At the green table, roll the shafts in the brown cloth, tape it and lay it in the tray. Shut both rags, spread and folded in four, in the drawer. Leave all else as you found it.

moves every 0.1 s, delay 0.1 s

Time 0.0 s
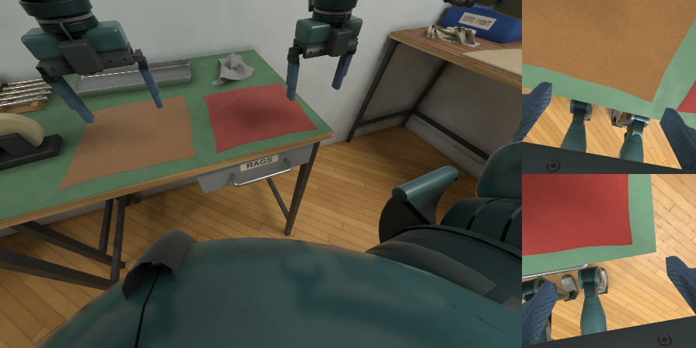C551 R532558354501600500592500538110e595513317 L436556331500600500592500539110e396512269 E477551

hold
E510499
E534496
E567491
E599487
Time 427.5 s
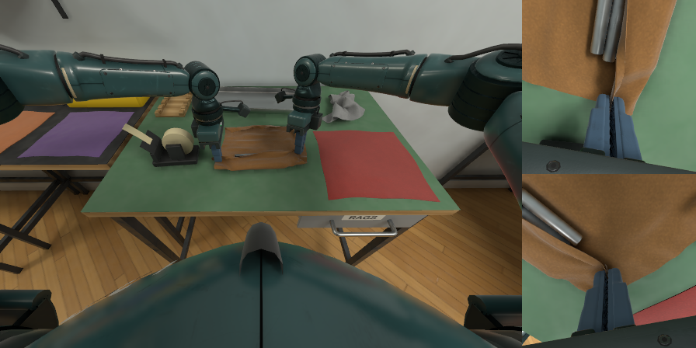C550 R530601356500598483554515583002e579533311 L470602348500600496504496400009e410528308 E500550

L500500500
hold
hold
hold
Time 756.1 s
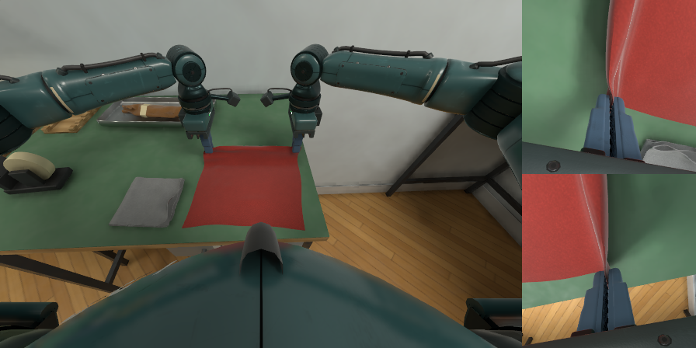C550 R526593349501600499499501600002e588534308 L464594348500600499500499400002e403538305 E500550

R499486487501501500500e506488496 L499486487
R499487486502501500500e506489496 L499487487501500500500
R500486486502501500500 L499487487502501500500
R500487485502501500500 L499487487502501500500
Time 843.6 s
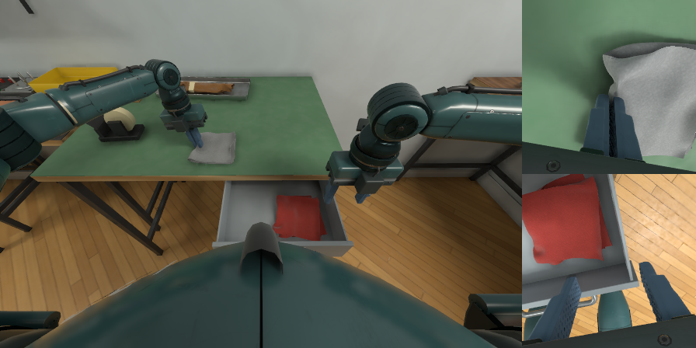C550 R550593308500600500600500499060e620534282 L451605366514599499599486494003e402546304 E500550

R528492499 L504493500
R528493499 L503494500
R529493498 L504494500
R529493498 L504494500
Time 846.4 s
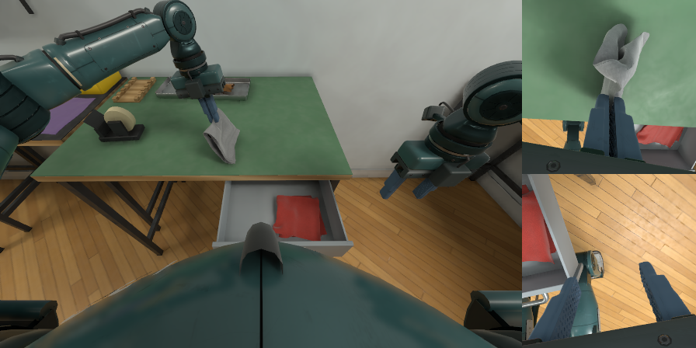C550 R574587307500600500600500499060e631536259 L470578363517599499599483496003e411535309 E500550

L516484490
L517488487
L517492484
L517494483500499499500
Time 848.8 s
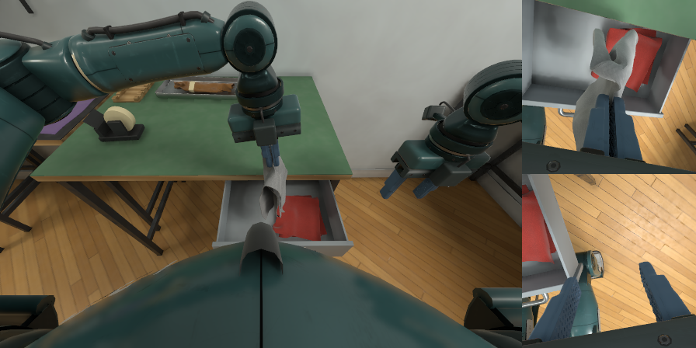C550 R574586307500600500600500499060e631536259 L507575317518598499598482500003e423530313 E500550

Le501499500
hold
hold
L500500501
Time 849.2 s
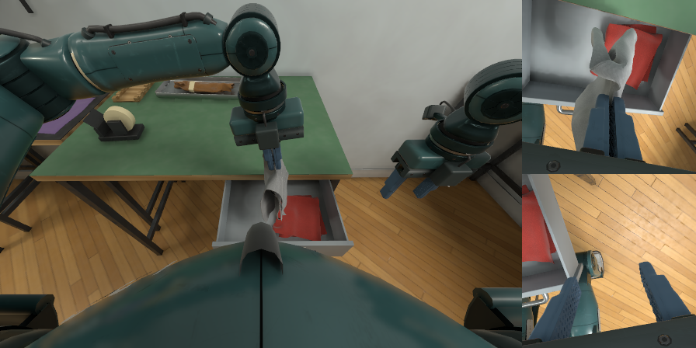C550 R574586307500600500600500499060e631536259 L507575316518598499598482500003e424530313 E500550

hold
hold
hold
hold
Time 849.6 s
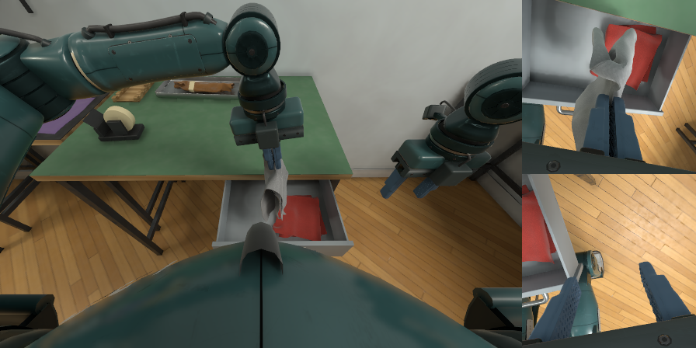C550 R574586307500600500600500499060e631536259 L507575317518598499598482500003e424530313 E500550

hold
L500500499
hold
hold
hold
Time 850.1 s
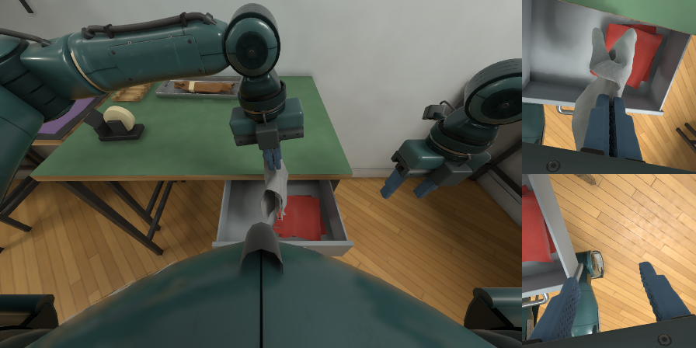C550 R574586307500600500600500499060e631536259 L507575316518598499598482500003e424530313 E500550

hold
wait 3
L501502500
L504505500
L507509501
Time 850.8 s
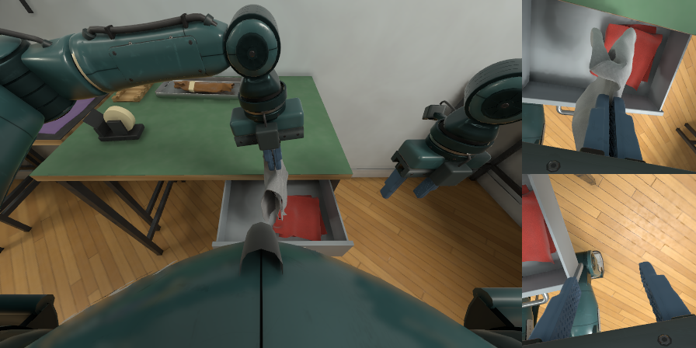C550 R574586307500600500600500499060e631536259 L508576316518598499598482500003e424531313 E500550

L510512501500500499500
L511514501
L512514501501500499500
L513514501
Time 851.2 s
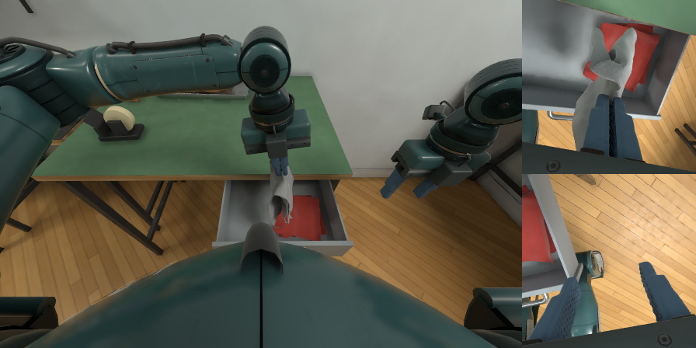C550 R574586307500600500600500499060e631535259 L513582317519598500598481499003e428534314 E500550

L512514501500500499500
L512515501
L511516501500499499500
L510516501501499499500
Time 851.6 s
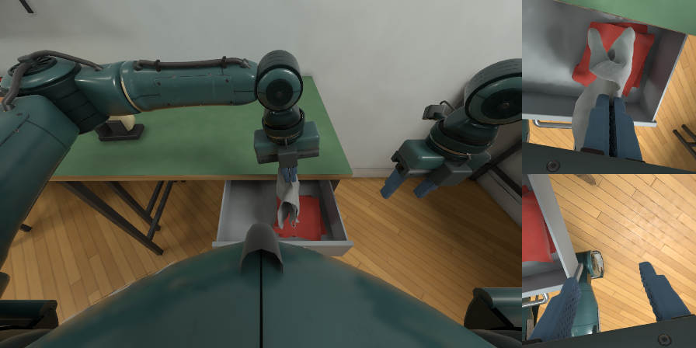C550 R574586307500600500600500499060e631535259 L518589317520598500598480500003e432537315 E500550

L507517501
L503518500
L499518500
L494516500
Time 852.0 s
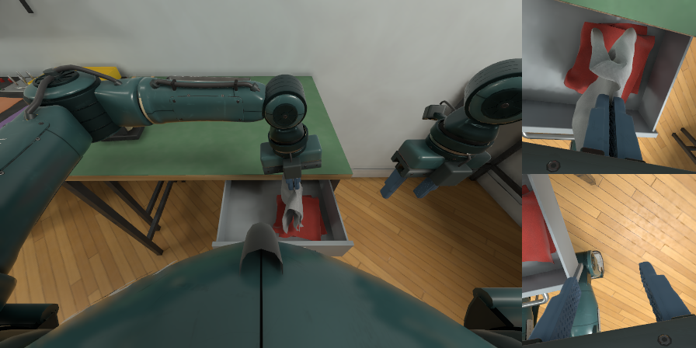C550 R574586307500600500600500499060e631535259 L520596317520598500598480500003e434541315 E500550

L489513500
L485511499e486502498
Re500499500 L484511499
L484511500
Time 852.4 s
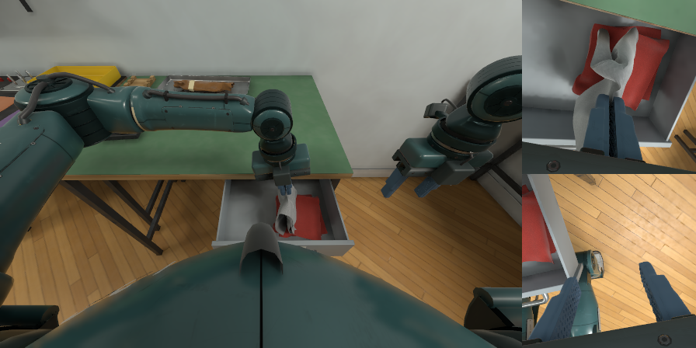C550 R574585306500600500600500499060e631535259 L514601317520598500598480500003e428542314 E500550

L485510500
L484513499
L485511500
L485511500
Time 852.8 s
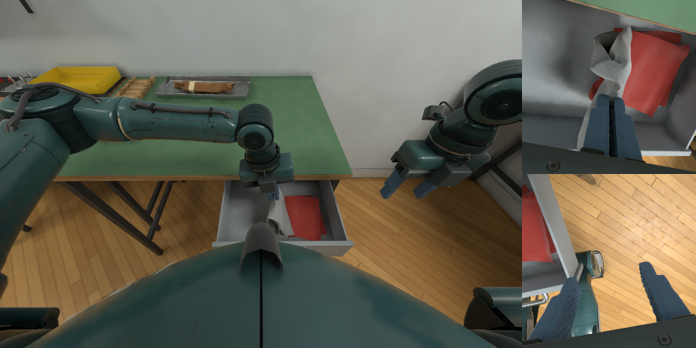C550 R574586307500600500600500499060e631535259 L507607317521598500598479500003e422545313 E500550

L485512500
L485512500
L485512500
L486512500500500501500
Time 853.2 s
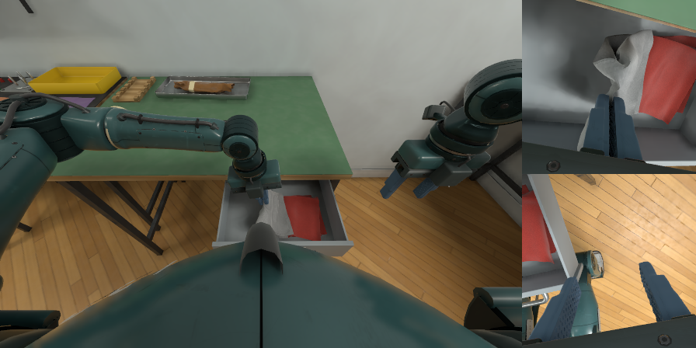C550 R574586307500600500600500499060e631535259 L501612317520598500598480500003e415548310 E500550

L486513499
L486514500500500501500
L486514500500500502500
L486513500
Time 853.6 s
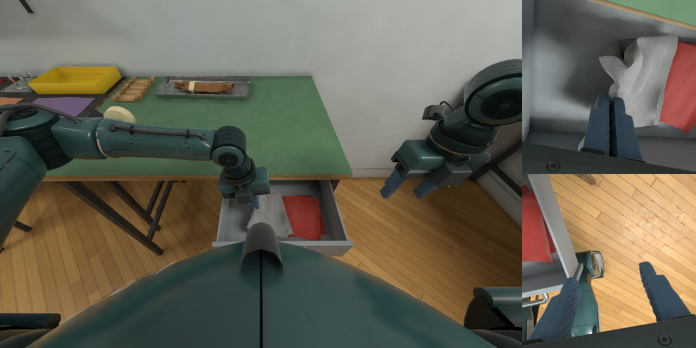C550 R574586307500600500600500499060e632535259 L495618317519598500598481500003e411550308 E500550

L486513500500500502500
L486514500500500502500
L487514500500500503500
L487514500500500503500
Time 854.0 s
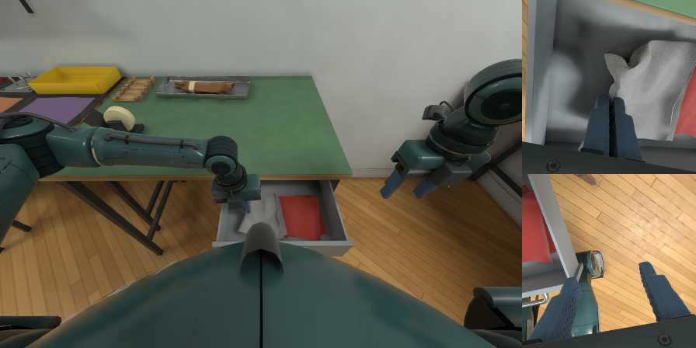C550 R574586307500600500600500499060e631535259 L489624317515599500599485499003e408553306 E500550

L488513500500500503500
L491509500
L494506500500499502500
L497503500
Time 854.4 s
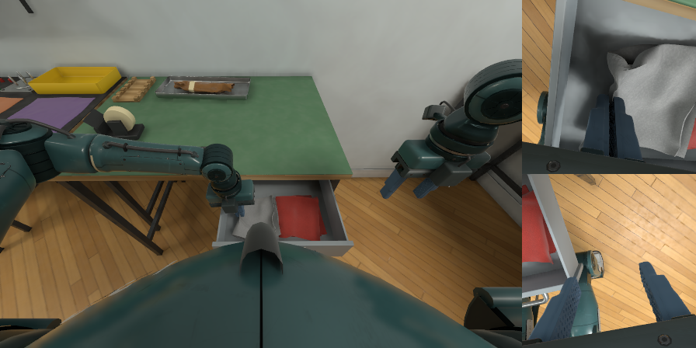C550 R574586307500600500600500499060e631535259 L485628317512599500599488500003e406554305 E500550

hold
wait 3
L498502500
L497505500500500502500
L495508500499501504500
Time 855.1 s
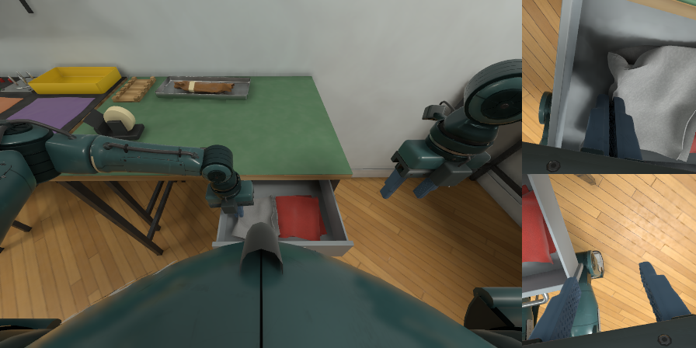C550 R574586307500600500600500499060e631535259 L484629317511599500599489500003e406554305 E500550

L495508501499501505510
L497505500500500505509
L500500500500500504509
L502494500500500503500
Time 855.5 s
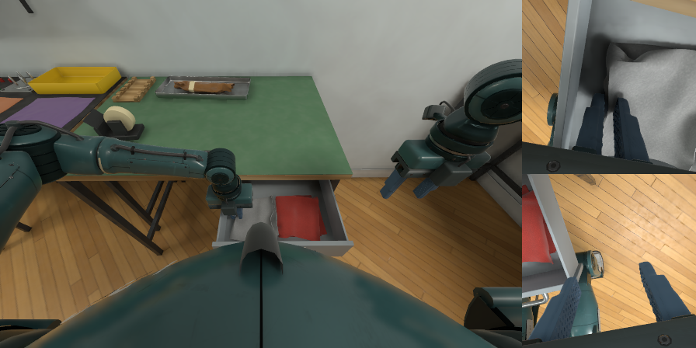C550 R574586307500600500600500499060e631535259 L483631316505600500600495499012e409555307 E500550

L503490500500500503500
L503486500500500502500
L502484500
L503483498500500501500
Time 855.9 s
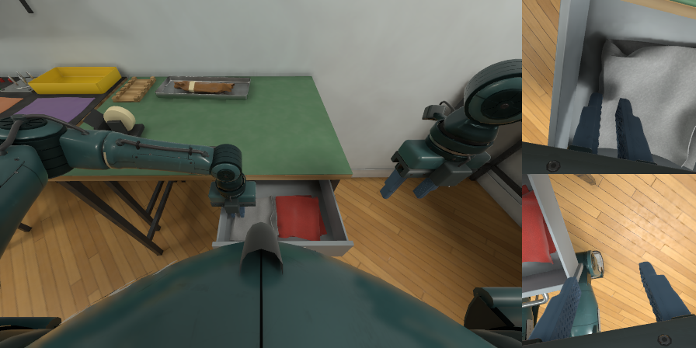C550 R574586307500600500600500499060e631535259 L484626317501600500600499499016e411552308 E500550

L504483496500500501505
L506484495e503490503
L506484494500500500506e504490503
L506484494e505490503
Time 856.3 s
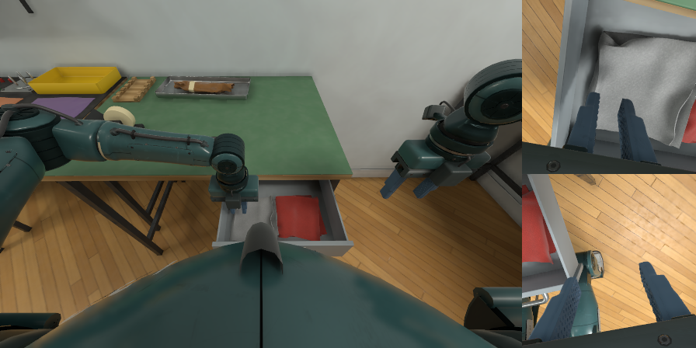C550 R574586307500600500600500499060e631535259 L485619315500600500600500499022e412548309 E500550

L506484494500500500503
L505485495
L505484495
L506484495
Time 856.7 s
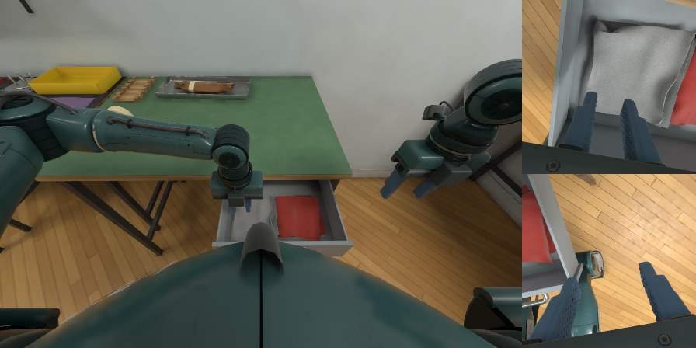C550 R574586307500600500600500499060e631535259 L488612313500600500600500499025e414544310 E500550

L506485494500500500504
L506485495
L505486495
L504490496
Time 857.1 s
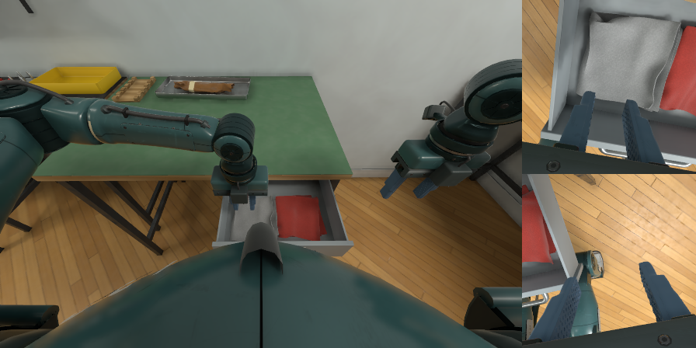C550 R574586307500600500600500499060e631535259 L490606310501600500600499499029e416541311 E500550

L503493498
hold
L500499499
hold
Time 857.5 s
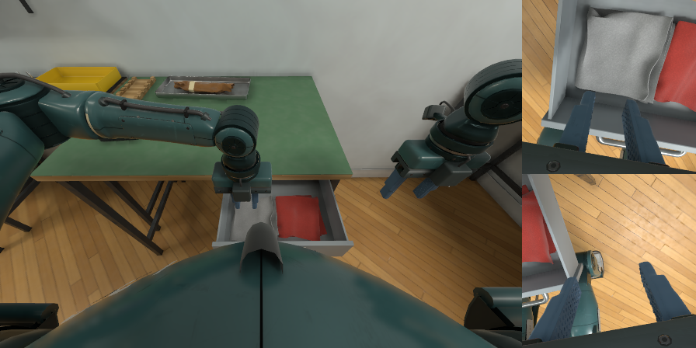C550 R574586307500600500600500499060e631535259 L491603310500600500600500499029e417541311 E500550

hold
hold
R497501499500498500500 L497499501
R494502498500494500497 L493497501500500500503
R488504496500490500500 L488494500
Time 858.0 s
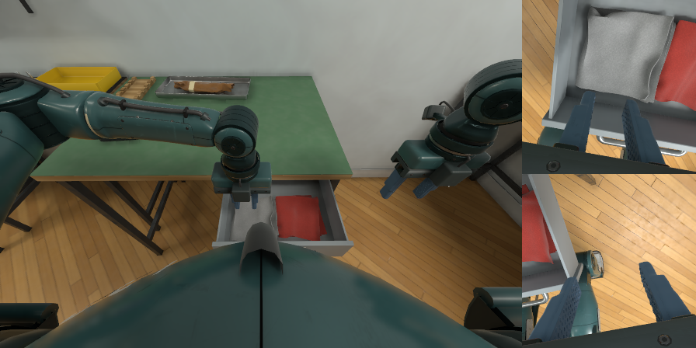C550 R573586306500600500600500502059e631535259 L490603310500600500600500499029e415540311 E500550

R483506495500486500497 L483492500500500500504
R480507494500484500500 L480490500
R480508493500483500500 L480489500
R480508493500483500500 L480489500
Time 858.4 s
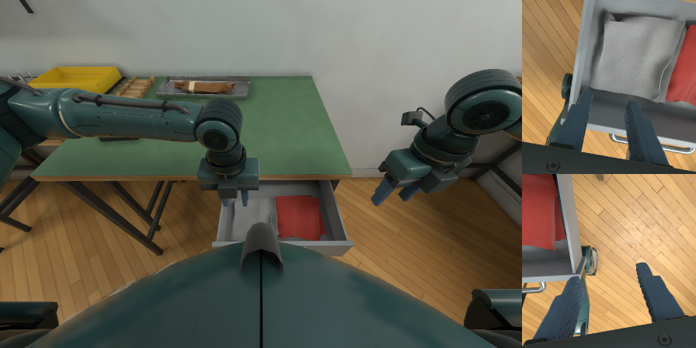C550 R566589304500600500597500523054e629535265 L483599310501600500600499499034e407538307 E500550

R480508493500483500495 L479490500500500501503
R479507494500483501500 L479491500
R479507493500483501500e490497518 L479490500
R480507493500483500500 L480490500
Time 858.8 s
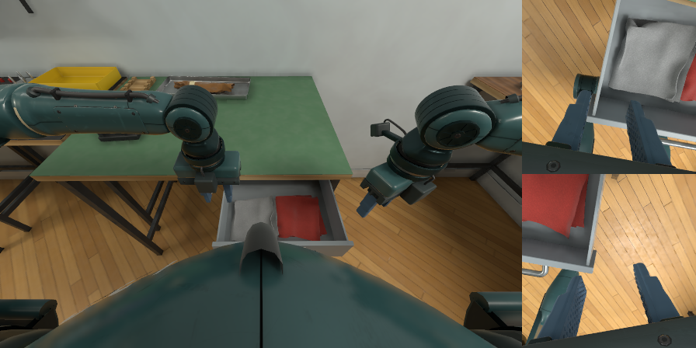C550 R557592301500600500588500547049e625535273 L474595310500600500600500499037e398536302 E500550

R480508493500483500496 L479490499499500500504e481492485
R479508493500483500500 L479491499
R478509492500483500500 L478492499
R477510490499483500500 L477493498
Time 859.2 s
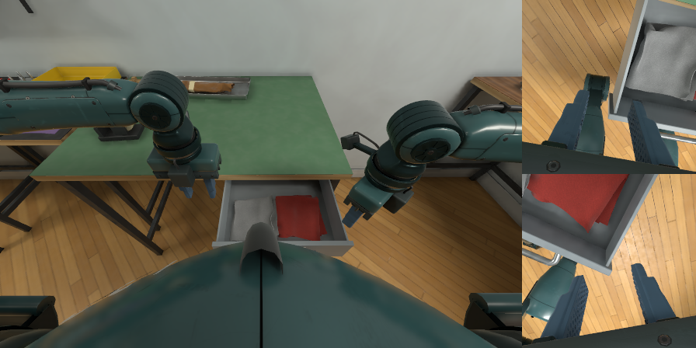C550 R548596298500600500573500568045e620535283 L465590310500600499600500499041e390534295 E500550

R475511488499483500496 L476494497500500500503
R474512486500483501500 L476495497
R474512486500483501500 L476496496
R474512486500483500500e473504526 L476496496
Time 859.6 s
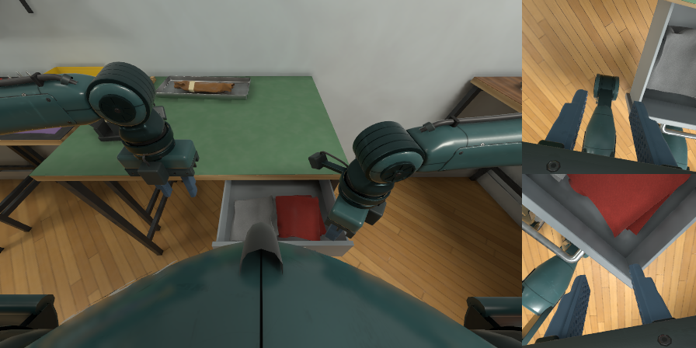C550 R537601293500600500553500585041e610537294 L455588308500600500600500499044e382534286 E500550

R474512487500483500496e470504525 L475497496500500501503
R474512487500483500500e468507524 L476497496
R473512487500483501500e466509522 L476496496
R473512486500483501500e464507519 L475496496
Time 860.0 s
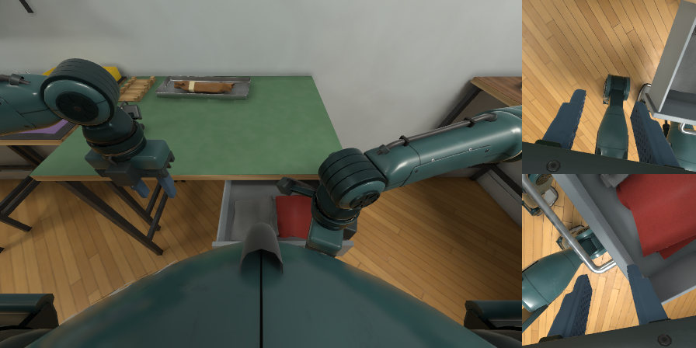C550 R526607287500600500530500595037e596541304 L444587307500600500600500499047e375535276 E500550

R475513486500483500497e465510517 L475497496500500500504
R477514488500484500500e468510514 L475496496
R480518490500486500500 L473497495500500500504
R487524493500491501500 L470497493
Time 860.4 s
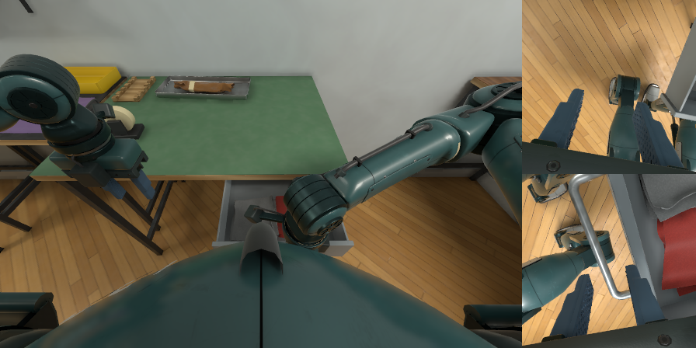C550 R515612282500600500506500600034e581544311 L433585305500600500600500499054e369536263 E500550

R493529496 L469498492
R498524499 L476499493
R499516500 L484500496
R500508500 L492500498
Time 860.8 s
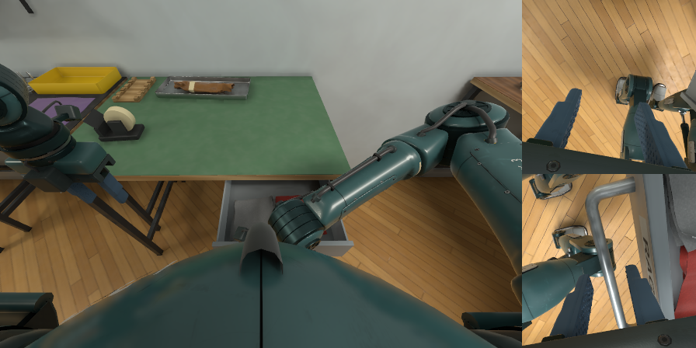C550 R512623280500600500500500600034e579551311 L422584302500600500600500499055e366538252 E500550

hold
hold
hold
hold
hold
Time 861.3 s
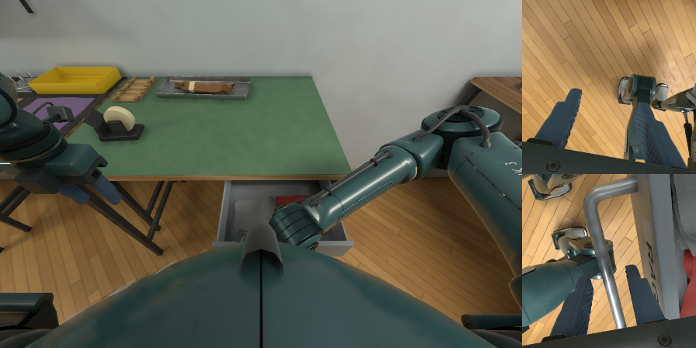C550 R512624280500600500500500600034e579552311 L420584302500600500600500499055e366538251 E500550

hold
R500499500
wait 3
R501502501500500500497
R501504501
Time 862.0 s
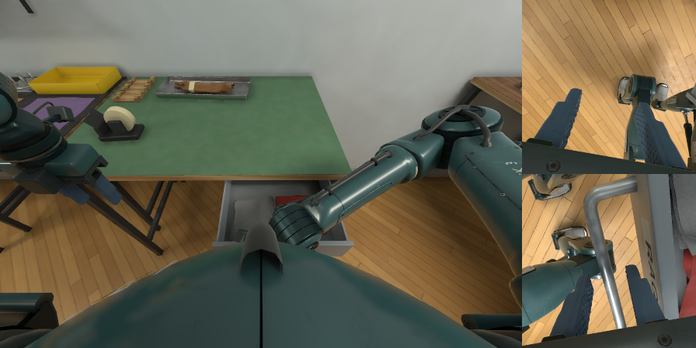C550 R513624280500600500500500600031e579552311 L420584302500600500600500499055e366538251 E500550

R500508500
R500511500
R500512500
R500512500500500500492
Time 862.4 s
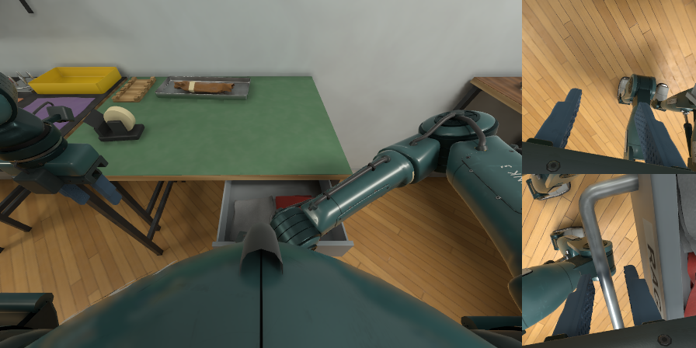C550 R513628280500600500500500600031e579554310 L420584302500600500600500499055e366538251 E500550

R500509500
R500505500
R500502500
hold
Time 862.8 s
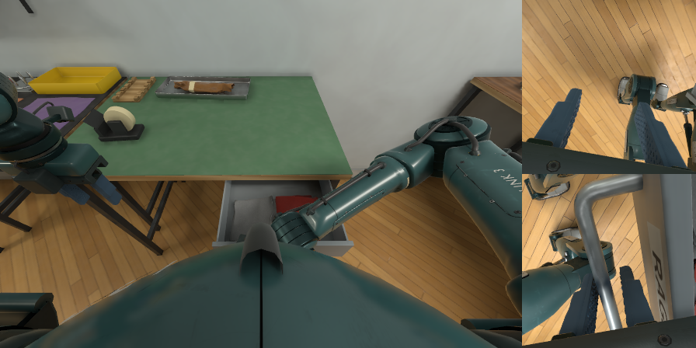C550 R513631280500600500500500600023e578556310 L420584302500600500600500499055e366538251 E500550

hold
R500500500500500500496
hold
hold
hold
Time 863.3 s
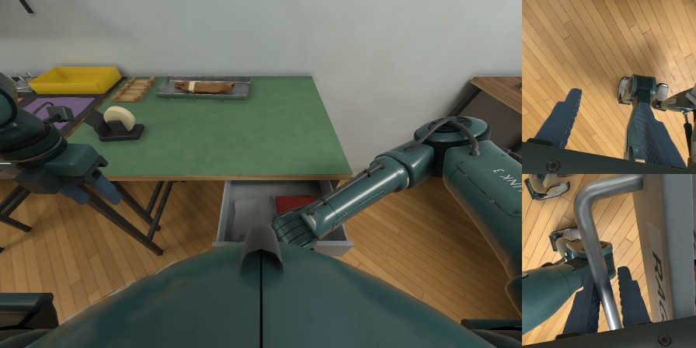C550 R513631280500600500500500600019e578556310 L420584302500600500600500499055e366538251 E500550

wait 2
R500500501
R500500503501500500500
R500500507503500500500
R500500511504500499500
R500500516505500499500
